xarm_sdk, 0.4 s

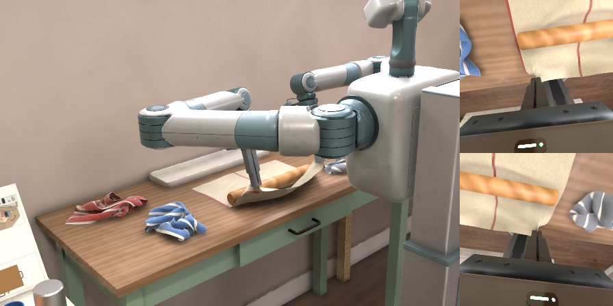R 430 -126 960, -30 0 -96, 0 -100 0, 2. L 431 162 961, -30 0 -95, -1 -100 0, 2. Base. Camera -718 1181 1622, 73 -59 -34, -64 -77 -4
right.set_servo_cartesian([429.5, -125.8, 960.4, -179.9, 17.3, -0.2])
right.set_gripper_position(16)
left.set_servo_cartesian([431.3, 162.2, 960.8, 179.8, 17.3, -0.5])
left.set_gripper_position(16)
base.move(0.0, 0.0, 0.0)

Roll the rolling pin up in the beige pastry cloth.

right.set_servo_cartesian([472.5, -126.4, 977.5, -179.8, 21.3, -0.2])
right.set_gripper_position(26)
left.set_servo_cartesian([474.4, 161.7, 978.1, 180.1, 21.4, -0.4])
left.set_gripper_position(27)
